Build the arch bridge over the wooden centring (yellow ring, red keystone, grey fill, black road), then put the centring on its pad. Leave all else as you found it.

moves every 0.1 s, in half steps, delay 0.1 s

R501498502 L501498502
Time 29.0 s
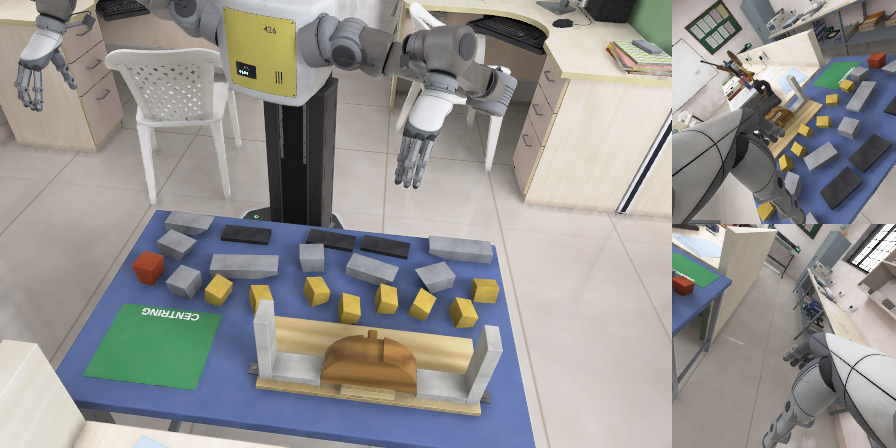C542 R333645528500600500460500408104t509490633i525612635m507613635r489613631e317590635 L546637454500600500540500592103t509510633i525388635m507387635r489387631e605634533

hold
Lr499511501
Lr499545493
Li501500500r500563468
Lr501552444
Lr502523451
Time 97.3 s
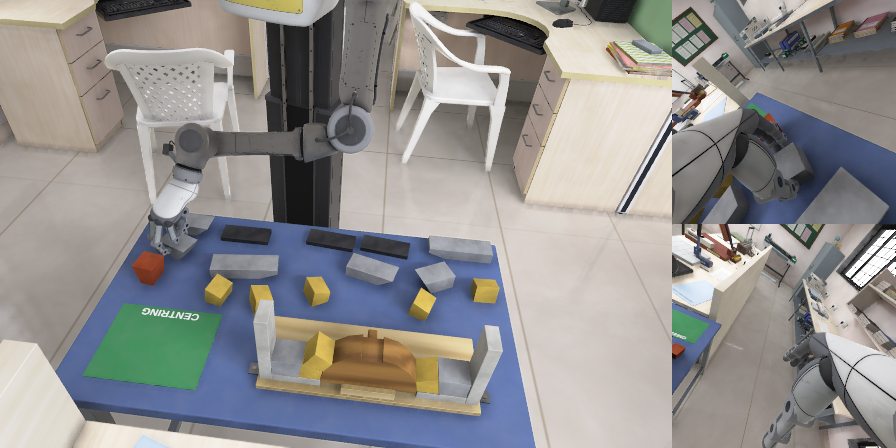C542 R340577497500600500460500408104t509490633i525612635m507613635r489613631e324523604 L416692451500600500546500589045t514480634i525419636m507418636r489457571e516637487

Lt502479495i499511498m500512497r500500497
Lt502477495i499511498r500500497
Lt502476495i499512498m499512497r500500497
Lt502476495r500500497
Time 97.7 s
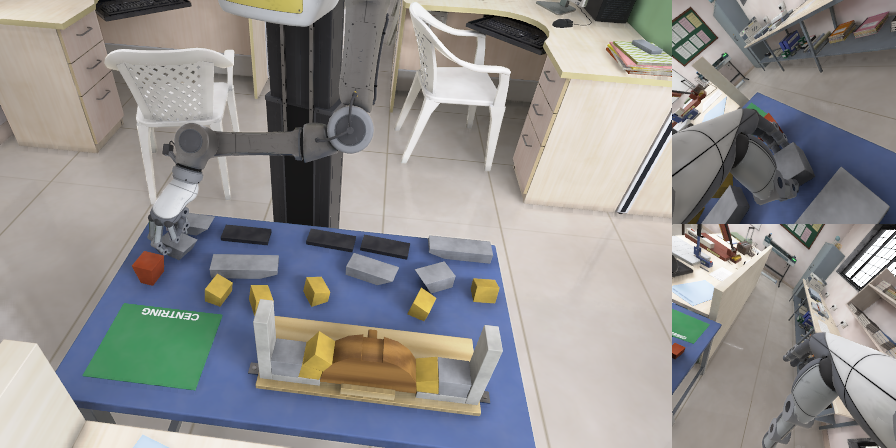C542 R339577497500600500460500408104t509490633i525612635m507613635r489613631e324523604 L416692451500600500546500589042t514479634i526421636m507420635r489456569e516637487

Lt502476495r500500497
Lt502476494i499512497r500499497
L501496502t502476494r500499497
L501488502t502476494r500499497
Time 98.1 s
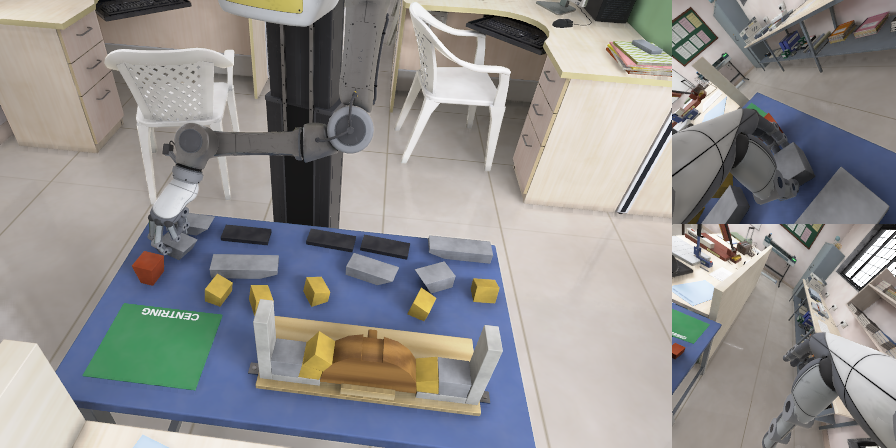C542 R340577497500600500460500408104t509490633i525612635m507613635r489613631e324523604 L416692451500600500546500589042t514479634i526421636m506420635r489456564e516637487

L503476501t502476494
L503456501t502476494r500499498
L503434501t502476494e498488480
L507412496500498500500t502476494r500498499e499484473
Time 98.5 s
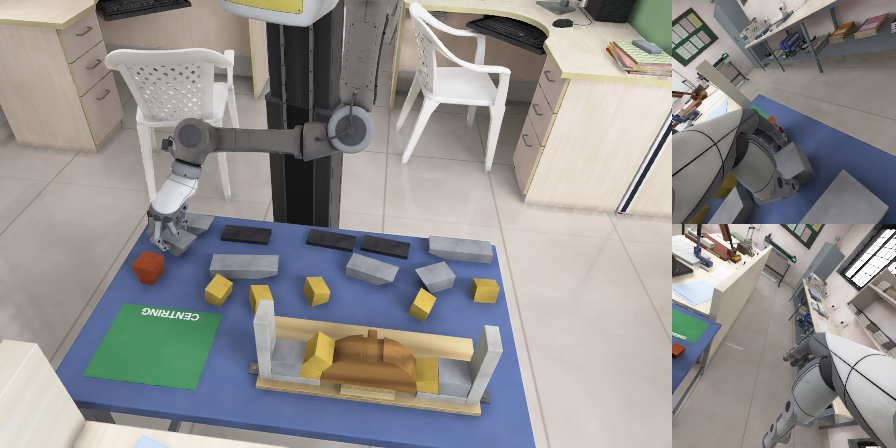C542 R339577497500600500460500408104t509490633i525612635m507613635r489613631e324523604 L416688451500600500546500589042t514479634i526421635m506420636r489455561e516637486

L513400490t501477494e500484470
L529402477500496500500t501477494e508484468
L543408462500494500500t501476494e517480465
L556418453499492498500t501476495e526478465
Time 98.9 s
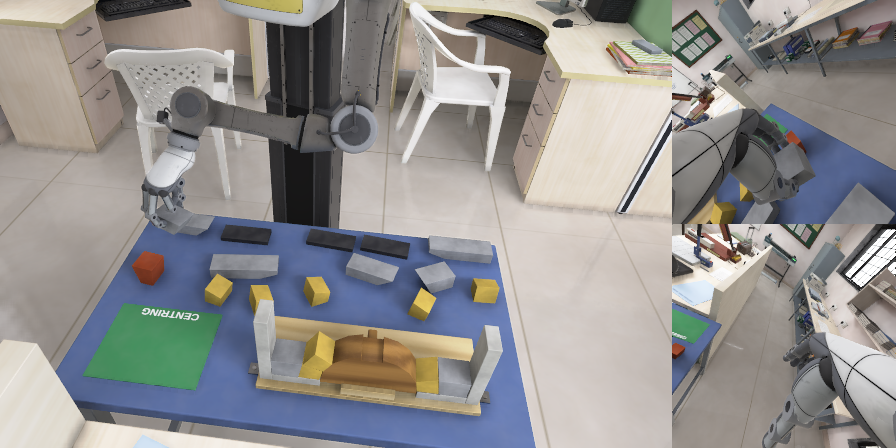C542 R339577497500600500460500408104t509490633i525612635m507613635r489613631e324523604 L419668449499600500544501590042t514479634i526421635m506420636r489453560e518634480

L565428444499492498500t501476495e533476465
L569438439500492500500t501476495e539474467
L571442438500492500500t501476495e543474467
L573446437500492500500t501476494e544472469
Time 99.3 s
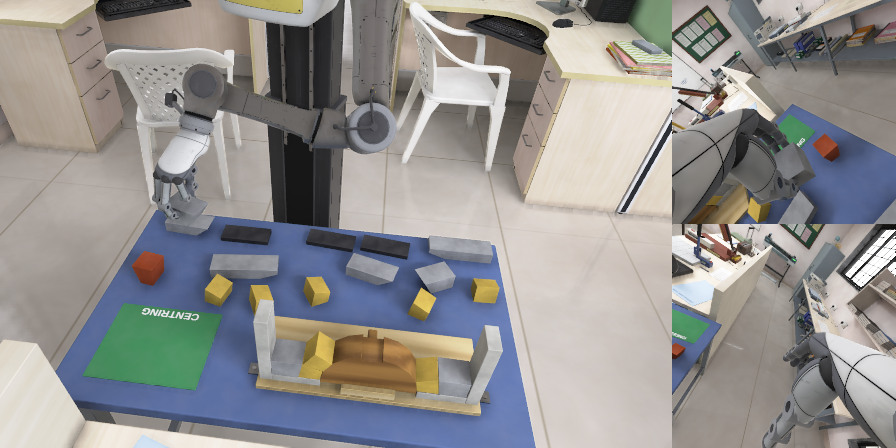C542 R340577497500600500460500408104t509490633i525612635m507613635r489613631e324522604 L430655439500600500540501592042t514479634i526421635m506420636r489453560e526629474

L574450436500492500500t501476494e545472473
L573454434500492500500t501476494e545470475
L575458433499492498500t501476494e546468477
L577460432499490498500t501476494e546468479
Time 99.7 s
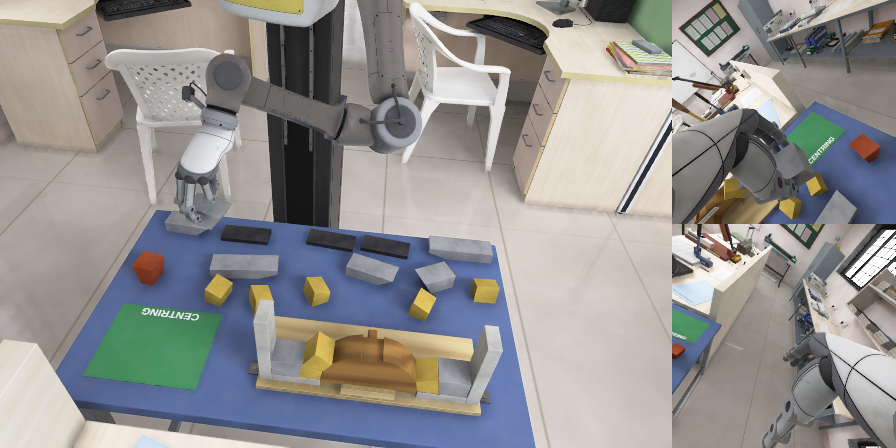C542 R340577497500600500460500408104t509490633i525612635m507613635r489613631e324522604 L447643423499600500534500594042t514479634i526421635m506420636r489453560e537624468

L578464430499490498500t501476494m500512496e547468481
L578468430500490500500t501476494e545468482
L578470430500492500500t501476494e544468485
L578474430500492500500t501476495e542468488
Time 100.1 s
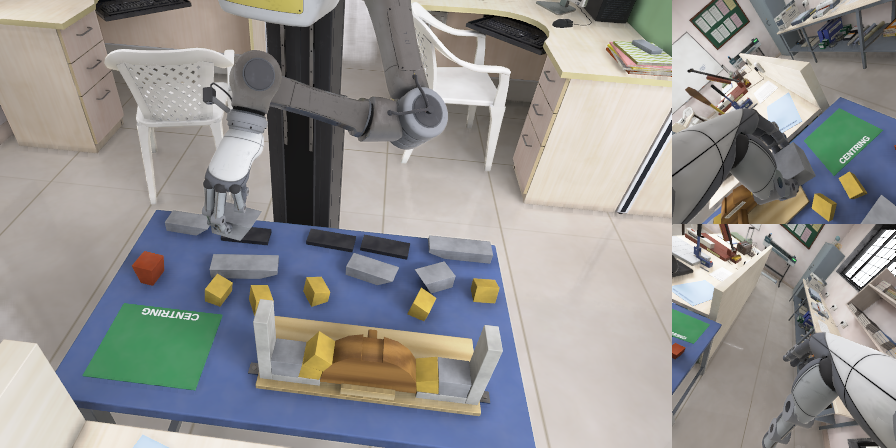C542 R340577497500600500460500408104t509490633i525612635m507613635r489613631e324522604 L463636408500600500527500596042t514479634i526421635m507420636r489453560e547617464

L578480427497490499500t501476495e537468489
L577490425497490499500t501476494
L575500424500490500500t501476494m500511497
L567520426500490500500t501476494
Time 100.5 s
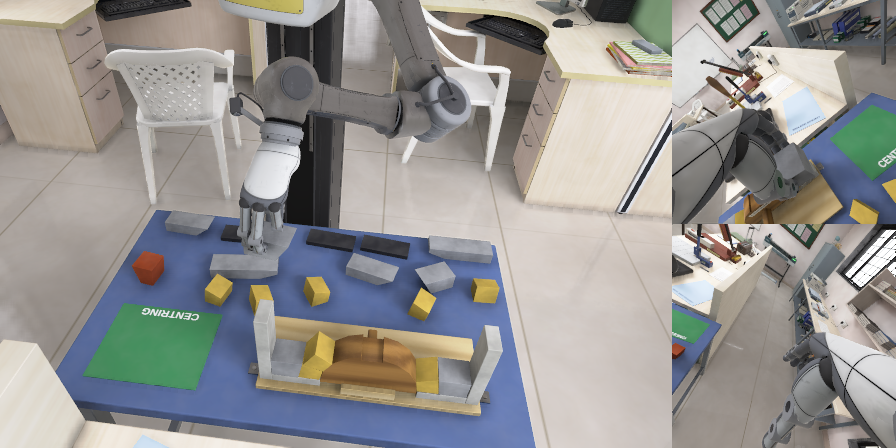C542 R340577497500600500460500408104t509490633i525612635m507613635r489613631e324522604 L479632392500600500521500598042t514479634i526421635m507421635r489453560e556610462

L558542431498490501500t501476494
L541568443497490499500t501476494
L523586455497492499500t501476494
L505596472497494499500t501476494
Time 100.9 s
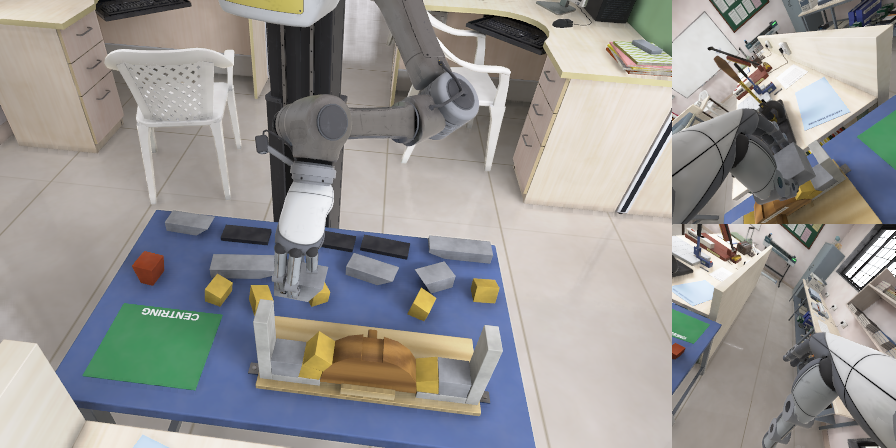C542 R340577497500600500460500408104t509490633i525612635m507613635r489613631e324522604 L491641377499600501514499599042t514479634i526421635m507420636r489453560e558609462

L491598484497494499500t501476494
L485586494t501476494e465526508
L484570500t501476494
L486546503498500501500t501476494
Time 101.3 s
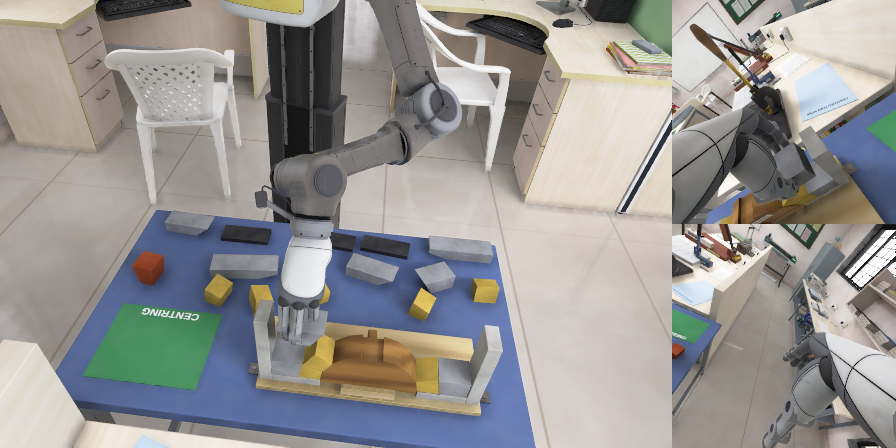C542 R340577497500600500460500408104t509490633i525612635m507613635r489613631e324522604 L491662371500600501510499600042t514479634i526421635m507420636r489453560e551615465

L491528505t502476494i498512498
L496510505t502476494
Lt502476494
Lt502476494m499512496
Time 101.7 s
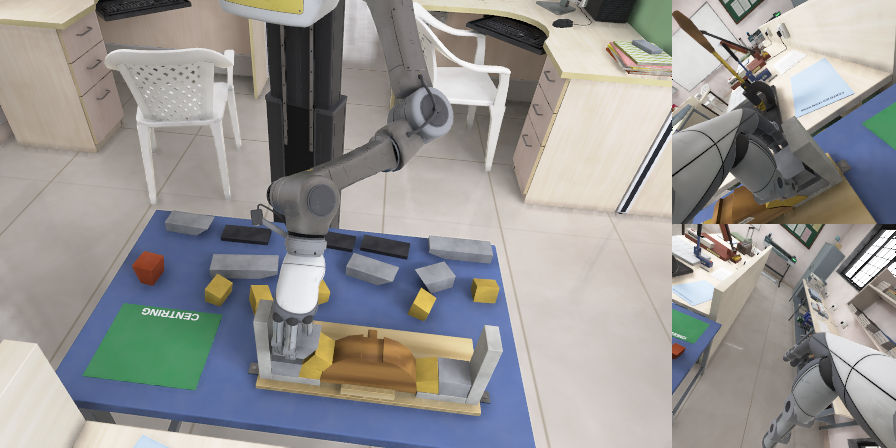C542 R340577497500600500460500408104t509490633i525612635m507613635r489613631e324522604 L489669372500600500510500600042t514479634i526421635m507420636r489453560e548618466

Lt502476494
Lt502476494
Lt502476494
Lt502476494
Lt502476494
Lt502476494
Lt501476494
Lt501476494
Lt501476494
L499500503499500498500t501476494
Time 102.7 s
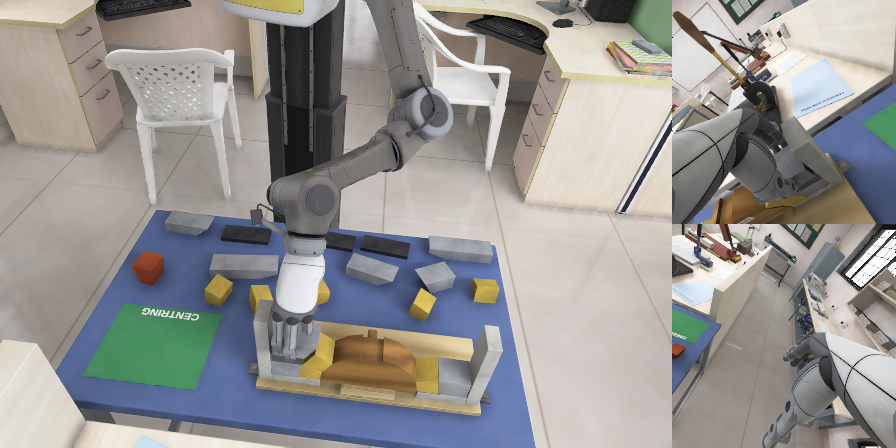C542 R340577497500600500460500408104t509490633i525612635m507613635r489613631e324522604 L489669372500600500510500600042t514479634i525421636m507420636r489453560e548618466

L496504505498500497500t501476494
L496510505498502497500t501476494
L497514502t501476494
L498516501499500498500t501476494
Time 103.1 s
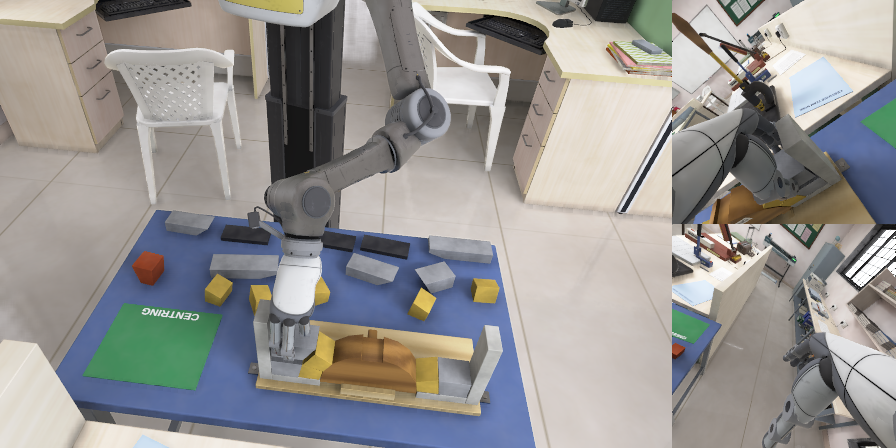C542 R340577497500600500460500408104t509490633i525612635m507613635r489613631e324522604 L488671372502600499510501599042t514479634i525421636m507420636r489453560e547619466

L499510503t501476494
L502504503t501476494
Lt501476494
Lt501476494
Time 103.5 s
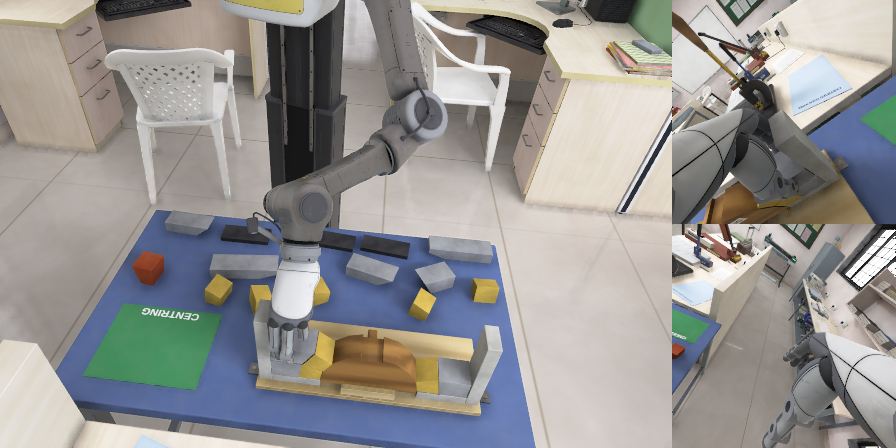C542 R340577497500600500460500408104t509490633i525612635m507613635r489613631e324522604 L487674372502600499510501599042t514479634i525421636m507420636r489453560e546620467

Lt501476494
Lt501476494
L501498502t500488498i500506499m500506498
Lt500499500i500501500m500501500
Lt500501500i500499500m500499500
hold
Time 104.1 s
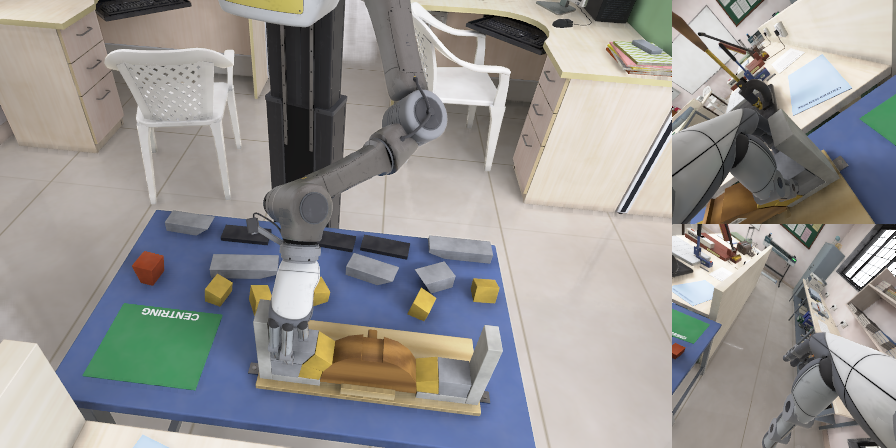C542 R340577497500600500460500408104t509490633i525612635m507613635r489613631e324522604 L487674372502600499510501599043t514480634i526420636m507420636r489453560e546620467

Lt500500499i500499500m500499500
Li500499500m500499500
Lt499504500i500495500m500495500
Lt499508500i500492500m500493500r500502505
Lt498509500i500490499m500491499r500501505
Lt499507500i500492500m500492500r500501506
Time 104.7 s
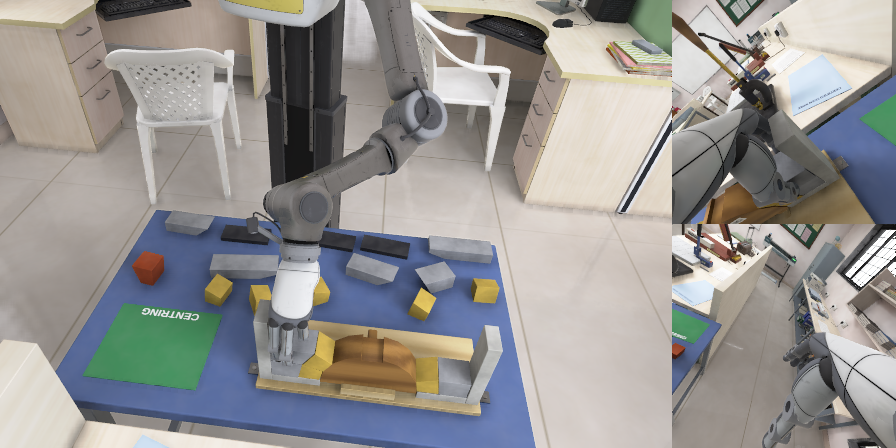C542 R340577497500600500460500408104t509490633i525612635m507613635r489613631e324522604 L487674372502600499510501599054t513485634i526414636m507414636r489454561e546620467

Lm500495500r500501505
Lr500501505
Lr500502504
hold
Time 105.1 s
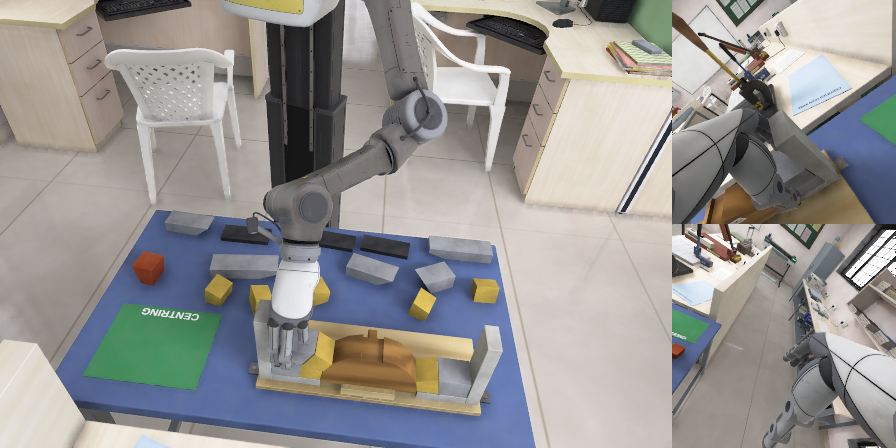C542 R340577497500600500460500408104t509490633i525612635m507613635r489613631e324522604 L487674372502600499510501599069t512492634i526406636m507406636r489455569e546620467

L503494501
L503484501
L501466502
L501446502500504500500
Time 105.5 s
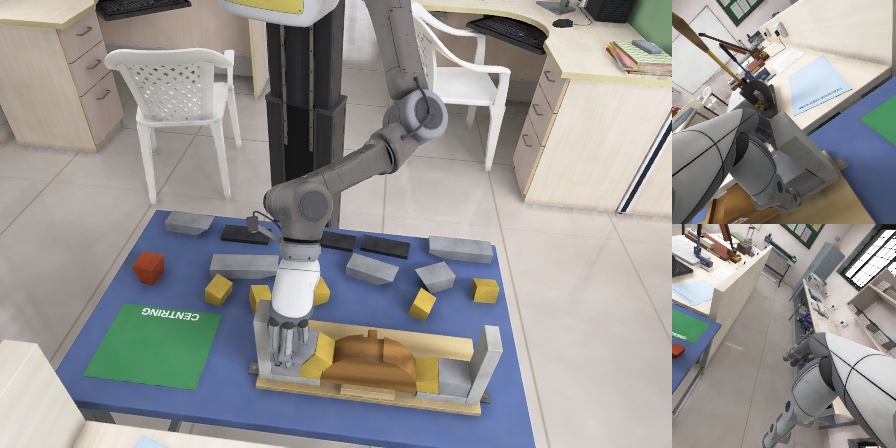C542 R340577497500600500460500408104t509490633i525612635m507613635r489613631e324522604 L488672372502600499510501599069t512492634i526406636m507406636r489457571e546619466

L501426502500508500500
L501408502500514500500e527460474
L498400508502524499500
L497404515501538497500
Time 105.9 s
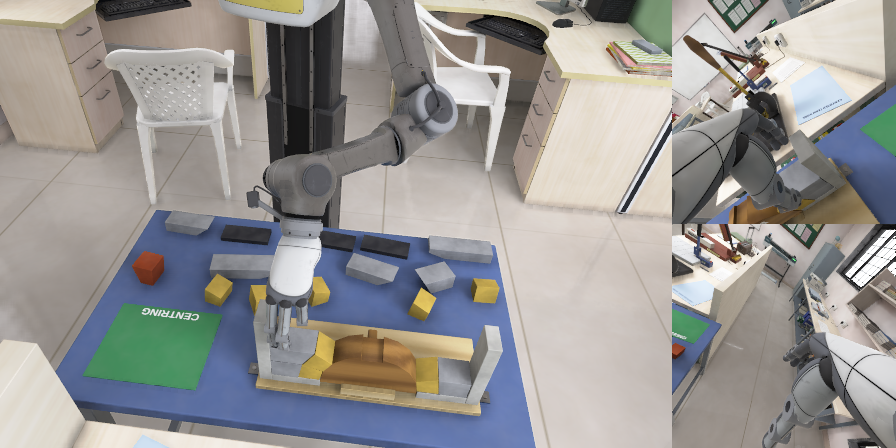C542 R340577497500600500460500408104t509490633i525612635m507613635r489613631e324522604 L487658372502600498516501599069t512492634i526406636m507406636r489457571e551614463

L493424524501548497500
L490448528499554498500
L490472531499556498500
L489488534500556500500
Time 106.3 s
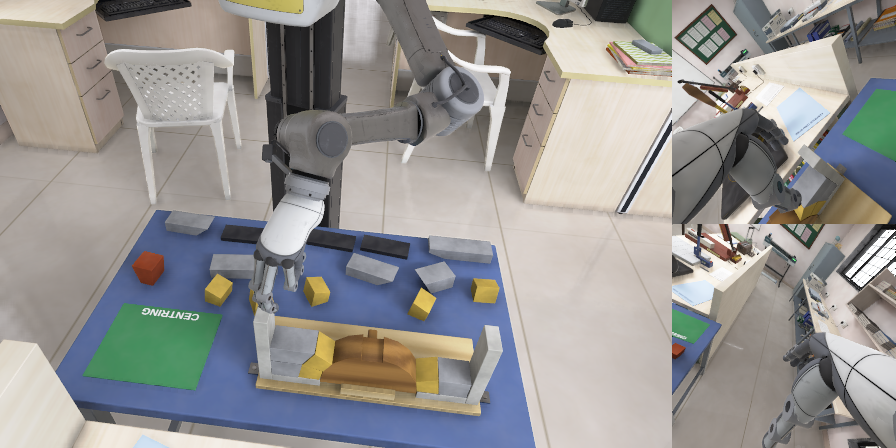C542 R340577497500600500460500408104t509490633i525612635m507613635r489613631e324522604 L486642376504600496547501588069t512492634i526406636m507406636r489457571e560604460

L489498534500556500500
L490506535499556498500
L490510535499556498500
L488514536499556498500
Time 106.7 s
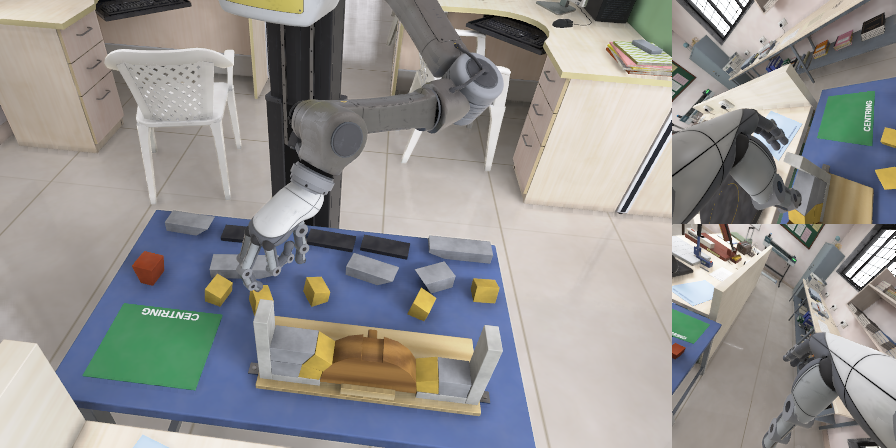C542 R340577497500600500460500408104t509490633i525612635m507613635r489613631e324522604 L483641383504600494578501562069t512492634i526406636m507406636r489457571e567598459

L488518536498558501500
L487518535498556501500
L487522535498556501500
L489524534497556499500
